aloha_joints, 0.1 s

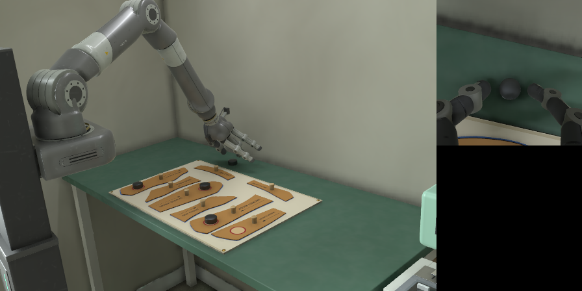R joints -24 60 -5 89 26 0 71, 752 241 50, 50 13 -86, 27 -96 1, 52, tips 0 -38 176, 30 124 157, 0 37 178, -30 124 157. Torso joints 865. Base. Camera -289 -1217 660, 53 79 -31, 81 -58 -8
[-0.419, 1.051, -0.088, 1.553, 0.456, 0.004, 1.237, 0.34, 0.000, -0.038, 0.176, 0.030, 0.124, 0.157, 0.000, 0.037, 0.178, -0.030, 0.124, 0.157, 0.865, 0.000, 0.000, 0.000]

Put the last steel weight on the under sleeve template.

[-0.400, 1.098, -0.066, 1.528, 0.459, -0.026, 1.235, 0.33, 0.000, -0.037, 0.176, 0.030, 0.124, 0.157, 0.000, 0.036, 0.178, -0.030, 0.124, 0.158, 0.865, 0.000, 0.000, 0.000]
